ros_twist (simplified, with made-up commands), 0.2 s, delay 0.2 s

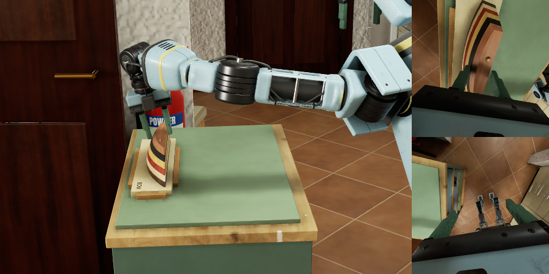R 431 22 333, 0 0 -100, 0 -100 0, 110. L 440 664 111, -8 -19 -98, -42 -88 21, 46. Base. Camera -1172 1282 737, 85 -40 -35, -44 -90 -3

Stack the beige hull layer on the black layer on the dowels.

right_twist: {linear: {x: 0.000, y: 0.000, z: 0.000}, angular: {x: 0.00, y: 0.00, z: 0.00}}
right_gripper: {position: 0.110}
left_twist: {linear: {x: -0.017, y: -0.019, z: 0.103}, angular: {x: 0.04, y: 0.01, z: 0.00}}
left_gripper: {position: 0.046}
cmd_vel: {linear: {x: 0.000, y: 0.000}, angular: {z: 0.00}}
